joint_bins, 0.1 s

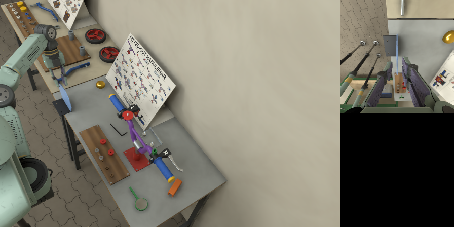R joints -92 108 94 54 57 109 -57, 515 502 150, 0 -34 -94, 100 1 0, 24. Torso joints 599. Base. Camera 256 -554 1263, 44 45 -78, 82 -56 14

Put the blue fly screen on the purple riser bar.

125 127 128 134 128 125 126 51 128 128 128 128
